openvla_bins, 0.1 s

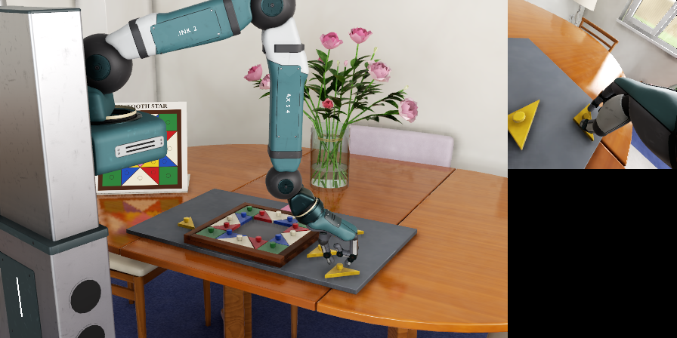R 190 202 1385, 7 85 52, 96 7 -26, 11, tips 15 28 124, 15 65 126, 7 44 74. Base. Camera 1338, -1 -96 -29

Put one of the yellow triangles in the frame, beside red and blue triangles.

128 130 129 128 128 128 10 128 130 128 128 126 128 128 128 128 128 128 128
